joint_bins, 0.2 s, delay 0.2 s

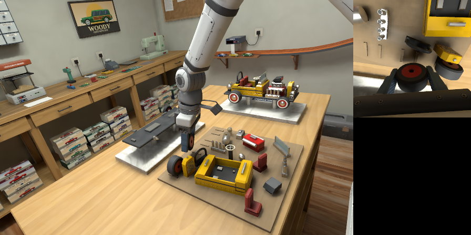R joints 7 37 108 11 28 146, 600 -44 66, 14 7 -99, -30 95 3, 59. Torso joints 543. Camera 213 403 451, 62 -66 -43, -77 -62 -15

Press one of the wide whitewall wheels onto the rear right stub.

124 130 117 118 143 75 114 128
